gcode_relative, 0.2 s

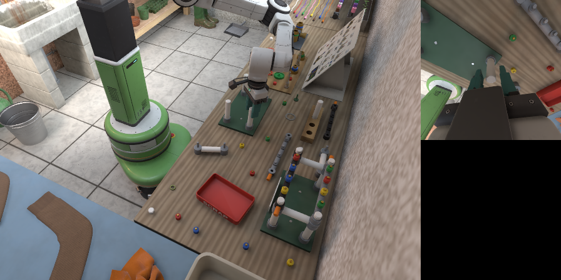R 691 -151 110, -1 0 -100, 70 -71 0, 39. Base. Camera 895 -963 837, -29 61 -74, 90 43 1

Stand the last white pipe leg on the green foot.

G91 G1 X11.5 Y8.2 Z34.6
